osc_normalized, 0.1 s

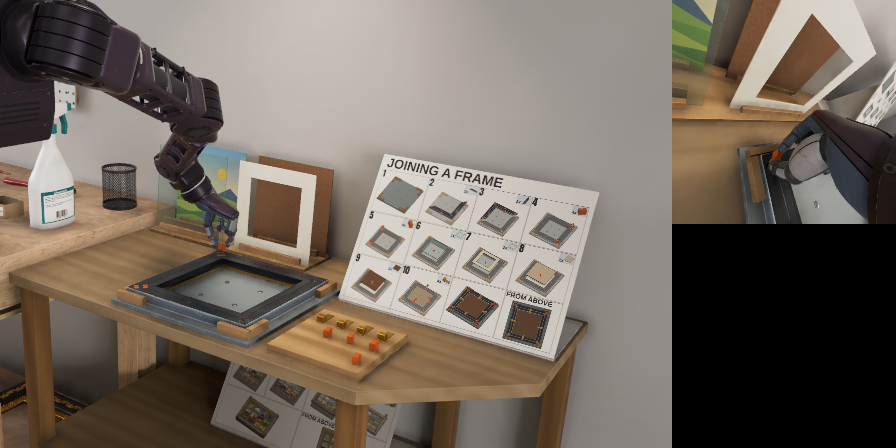R 575 -25 44, 0 0 -100, 69 -72 0, 5, tips 14 27 104, 14 51 105, 6 38 52, -8 35 47, -18 35 43. Base. Camera -679 -1005 585, 83 47 -29, 51 -86 6

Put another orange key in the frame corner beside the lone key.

[0.000, -0.001, -0.010, 0.000, 0.000, 0.000, 1.00, 0.000, 0.000, 0.000, 0.000, 0.000, 0.000, 0.000, 0.000, 0.000, 0.000, 0.000, 0.000, 0.000, 0.000, 0.000, 0.000, 0.000, 0.000]
